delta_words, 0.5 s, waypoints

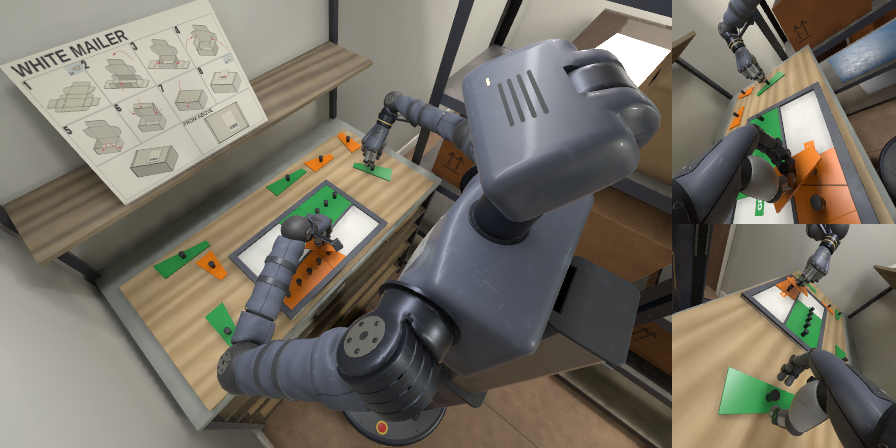R 160 828 862, 0 100 -1, -62 -1 -79, 36, tips 14 22 124, 24 72 125, 7 72 125, -10 40 66, -22 39 60. L -32 802 481, 0 100 0, -41 0 -91, 6, tips 15 -34 124, 24 -55 126, 6 -55 125, -10 -43 56, -22 -42 51. Base. Camera 889, 1 83 56, 100 -1 0

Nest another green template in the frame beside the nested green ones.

R left 1 down 4 tipaway 0 close 1t500499500i500500500m500500500r500500500l500500500 L right 66 down 19 away 49 cw 28 close 6t502489497i498507497m500503499r500500500l501500500
